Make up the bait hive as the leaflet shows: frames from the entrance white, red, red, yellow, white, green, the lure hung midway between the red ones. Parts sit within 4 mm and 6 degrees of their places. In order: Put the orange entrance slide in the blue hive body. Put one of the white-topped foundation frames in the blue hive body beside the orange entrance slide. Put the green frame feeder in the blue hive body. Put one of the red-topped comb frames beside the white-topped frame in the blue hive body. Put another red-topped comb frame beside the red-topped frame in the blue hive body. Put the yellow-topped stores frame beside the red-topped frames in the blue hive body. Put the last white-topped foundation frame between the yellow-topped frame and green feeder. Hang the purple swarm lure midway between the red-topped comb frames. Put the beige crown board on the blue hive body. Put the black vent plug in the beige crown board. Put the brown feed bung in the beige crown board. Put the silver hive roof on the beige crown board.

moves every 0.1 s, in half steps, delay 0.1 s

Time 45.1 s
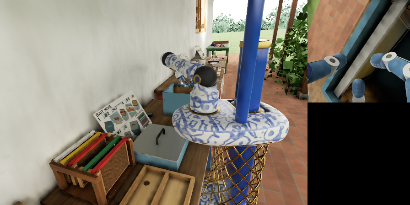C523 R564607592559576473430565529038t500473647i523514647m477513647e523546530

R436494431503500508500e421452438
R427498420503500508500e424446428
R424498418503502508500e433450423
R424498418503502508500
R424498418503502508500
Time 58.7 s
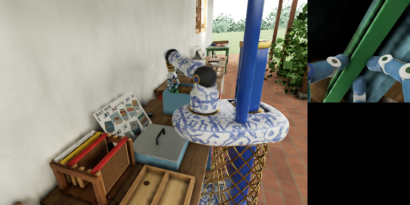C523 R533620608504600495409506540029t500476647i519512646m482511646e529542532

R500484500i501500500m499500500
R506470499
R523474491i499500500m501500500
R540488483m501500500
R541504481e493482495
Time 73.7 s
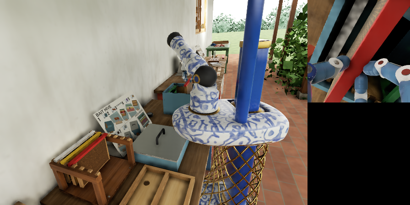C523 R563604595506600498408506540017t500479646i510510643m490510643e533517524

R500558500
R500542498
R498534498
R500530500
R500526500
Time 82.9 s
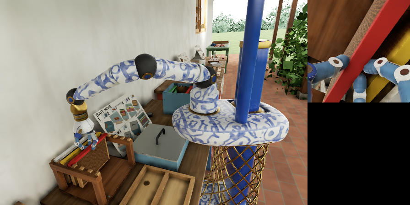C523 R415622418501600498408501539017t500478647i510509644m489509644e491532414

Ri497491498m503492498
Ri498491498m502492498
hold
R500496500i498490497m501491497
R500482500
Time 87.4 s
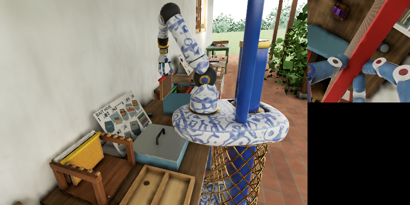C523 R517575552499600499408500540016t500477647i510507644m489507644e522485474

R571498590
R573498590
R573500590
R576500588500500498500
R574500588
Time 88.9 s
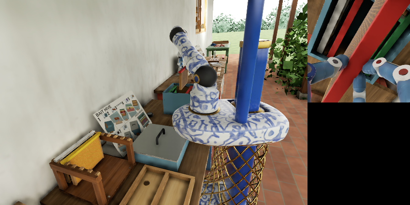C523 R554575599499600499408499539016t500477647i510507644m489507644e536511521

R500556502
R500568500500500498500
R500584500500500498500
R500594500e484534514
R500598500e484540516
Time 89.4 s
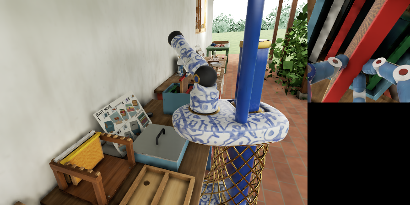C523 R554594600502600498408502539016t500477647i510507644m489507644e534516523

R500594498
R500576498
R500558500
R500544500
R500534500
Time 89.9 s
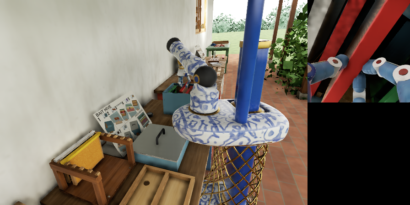C523 R554615600502600498408502539016t500477647i510507644m489507644e532525527

R500530500
R500528500t500512495i501493499m501496499
R500518498t500504499i500498500m500498500
Rt500499500i501500500m499500500
Rt500499500i501500500m498500500
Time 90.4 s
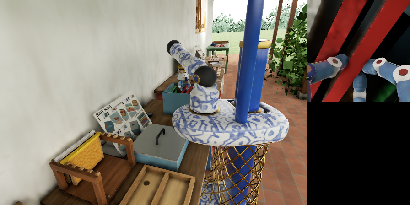C523 R554622600502600498408502539017t500476647i510508645m490508644e532529529

Rt500498500i502501500
R500498500i503501500m497501500
Rt500496499i504502500m496502500
Rt500495499m496502500
hold
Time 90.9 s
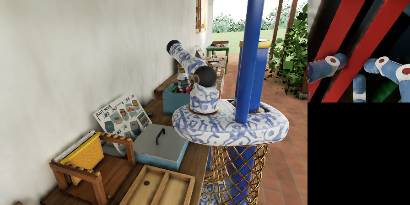C523 R554622600502600499408502539024t500473647i513510645m486509644e531528529

Rt500495500i501500500m499500500
hold
Rt500495501
Rt500495502
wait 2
R502484498t500495502
R502464498t500493502i506503501m495503501
R502440500i508503501m494503501
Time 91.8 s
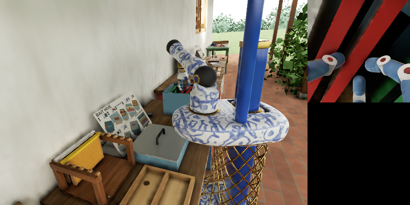C523 R554619600502600499408502539029t500469647i515510645m484510644e531528528

R498430498t500501500m493503502e498472488
R491442491t500506499i505502501
R480464479m497501501
R463482457t500504499
R446494435
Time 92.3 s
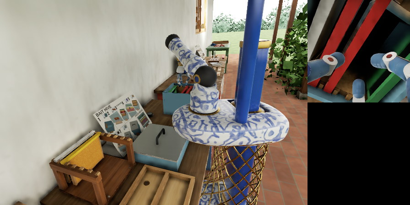C523 R552606596502600499408502539039t500471647i523514646m477513646e530520524

R433498421
R428498414
R426500412i501500500e453458427
R424500412e457464428
R422500412e463466425
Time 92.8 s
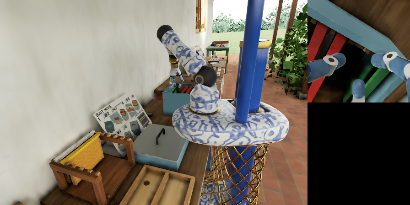C523 R534606574502600499408502539039t500472647i524514646m476514646e517507507

R424500412498500502500e469468426
R426498412
R424498412
R424500412
R424500412
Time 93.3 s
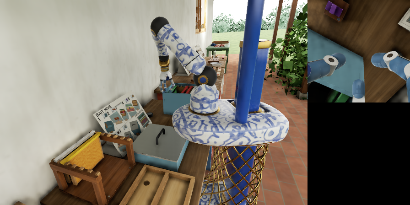C523 R514606550501600499408501539040t500472647i524514646m476514646e510498486

R426500412
R424500412e489486426
R424500412e489492428
R424500412500500502500e493492431
R426500414
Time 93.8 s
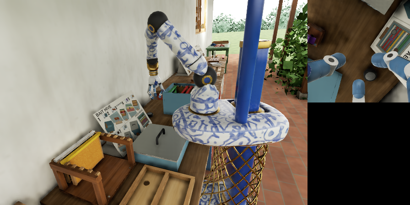C523 R494606526501600499408502539040t500472647i524514646m476514646e507493467

R426500414
R424500412
R424500412
R424500412
R426500414e495512445
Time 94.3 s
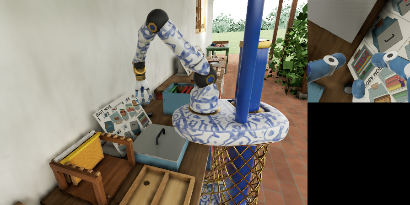C523 R475606503501600499408502539040t500472647i524514646m476514646e506493450

R424498412e495516445
R426500412e494518449
R424500412e492520453
R426500412500500502500e490522454
R425500410e489526456
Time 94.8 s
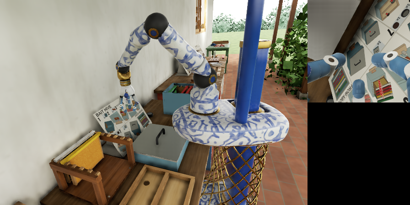C523 R455605479502600499408502539040t500472647i524514646m476514646e504498435

R426500412e489528460
R426500414498500502500e486532464
R426500412e484536466
R424500412
R426500414499500504500
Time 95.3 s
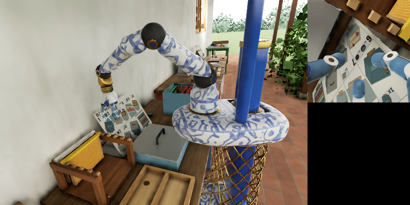C523 R436605455502600499408502539040t500472647i524514646m476514646e501506424

R426502414
R424502412
R424500414
R426500414
R431508421
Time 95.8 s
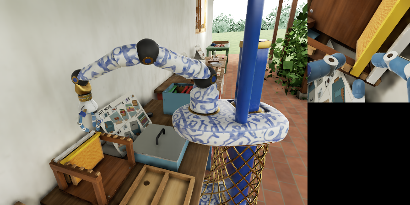C523 R416605431501600499408501539040t500472647i524514646m476514646e494520419

R442518434
R463530459
R482538482
R493528495
hold
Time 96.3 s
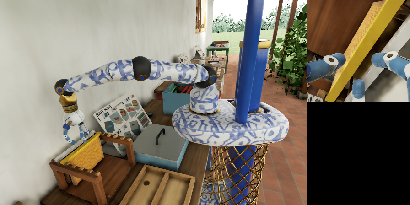C523 R406612418501600499408501539040t500472647i524514646m476514646e486535421

hold
hold
hold
hold
R498514512
R497528522500502500500
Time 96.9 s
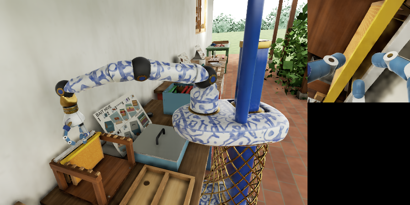C523 R406613418500600499408501539040t500472647i524514646m476514646e485536421

R497532520e494518501
R499530510
R502530502
R500524502
R500516500
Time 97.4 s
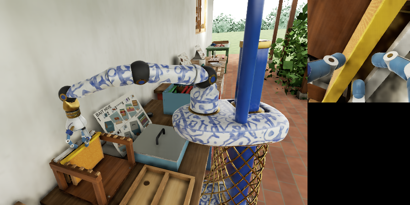C523 R405620422500600499408501540040t500472647i524514646m476514646e484540422

hold
R500502500
Rt500503500i498500500m502500500
Rt500508500i493497500m507497500
Rt500512500i490496500m510495500
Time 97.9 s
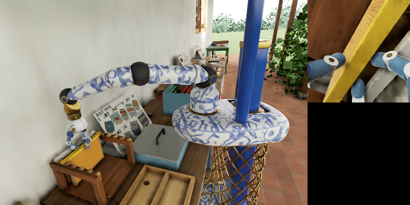C523 R405622422500600499408500540038t500472647i524513646m476513646e484541421

Rt500509500i490495500m510495500
Rt500503498i498499499m502499498
Rt500512492i489492492m512492491
Rt500522487i479486484m521485483
Rt500526485i477484482m523484482
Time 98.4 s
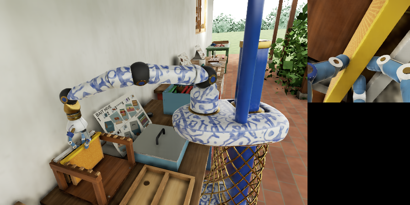C523 R405623422500600499408501540022t500478647i515510645m486510645e484541422

Rt500528484i483484486m517484487
Rt500529484i489485490m512484490
Rt500528485i489484491m511484491
Ri489484490m510483490
Ri490483490
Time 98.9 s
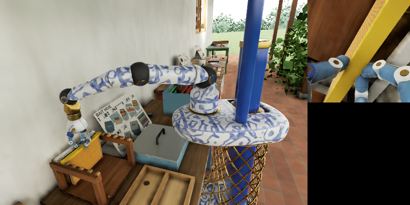C523 R405623422500600499408501540012t500478646i506508641m494508641e484541422

hold
Ri491482490m509482490
R500490500
R500474500
R506450497t500529483i492482490m507482490
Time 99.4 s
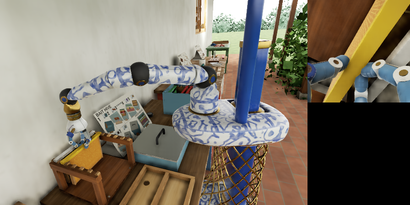C523 R405622422500600499408501540012t500478646i506507641m494507641e484541422

R519428492
R534410486i493482490m506481491
R549402480i494482491
R560400475t500530483i495481491m505481492e557422465
R562402474
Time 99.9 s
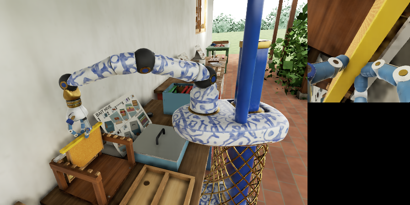C523 R412604419499600498408500540011t500477646i506507642m494507641e491525417

R562402472i496481491m504481492
R560406475
R549418482t500530482i497481492m503480492
R531434494
R524458515i497480492m502480493
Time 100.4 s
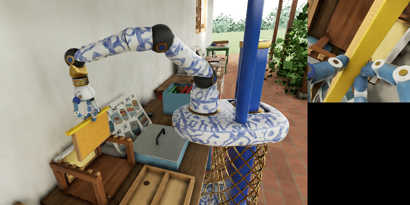C523 R427581413499600498408500540012t500477646i507507642m494507642e508507412

R531480544
R544490570e531464512
R556494586
R561494594
R564494599
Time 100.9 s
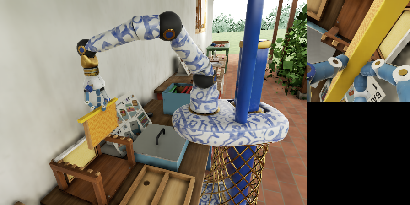C523 R437576426500600498408500540012t500477647i507506642m494507642e516498416

R564496599
R562496599t500531481i498481492e530466536
R562496601
R562494599
R564494599
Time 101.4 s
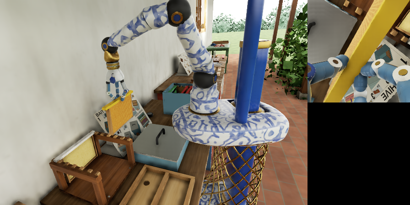C523 R453576452499600498408500540012t500477646i507506642m494507642e525487426

R564496599
R562496599
R560494598e517484538
R564494599
R562496597
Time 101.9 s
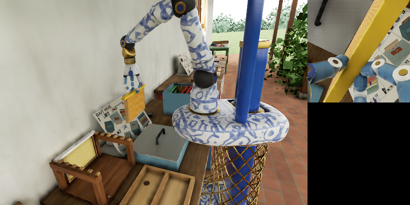C523 R469576478499600498408500540012t500477646i507506642m494507642e532480439

R562496599t500532480i498481493m501481493
R562496601
R562496599502500498500
R562496597e482504528
R562494599
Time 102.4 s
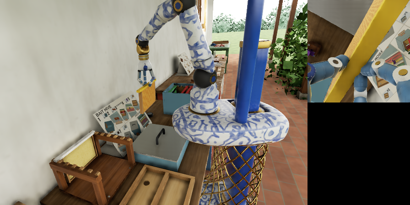C523 R485576504499600498408500540012t500477646i507506642m494507642e534478450

R562494599
R562496601
R560496598
R562498599
R564496599e464526562
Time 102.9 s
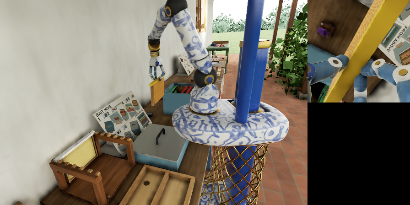C523 R501576530499600498408500540012t500477646i507507642m494507642e527481461

R562496597
R560496596
R562498597
R564498597
R562496597
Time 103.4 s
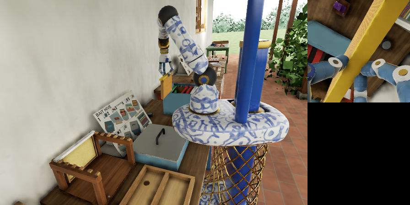C523 R518576557499600499408500540012t500477646i507507642m494507642e520488480

R562496597e505546589
R560496596
R560498596
R560498596502500500500
R562496597
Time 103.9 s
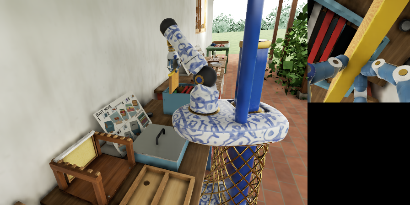C523 R534576583499600499408500540012t500477646i507507642m494507642e523501504

R552496585
R538498563
R523496539
R510494517
hold
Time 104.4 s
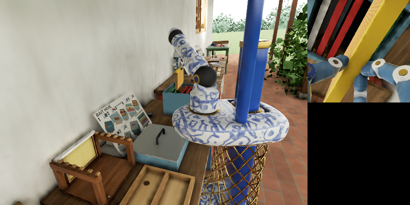C523 R546576602499600499408500540012t500477646i507507642m494507642e535514523

R498496498
hold
R500506500
R498522500498502498500
R498542502497502496500
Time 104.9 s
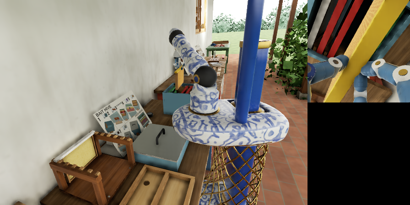C523 R546576603499600500408499540012t500477646i507507642m494507642e535515523

R498560502e482528512
R500576500
R500588498
R500592498
R500594498
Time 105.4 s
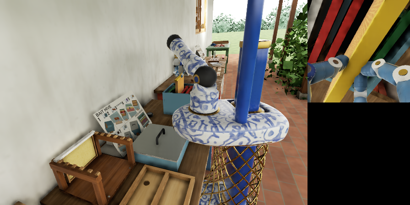C523 R546595603501600498409501541012t500477646i507507642m494507642e532521526

R500582498
R500564498
R500546498
R500534498
R500528500
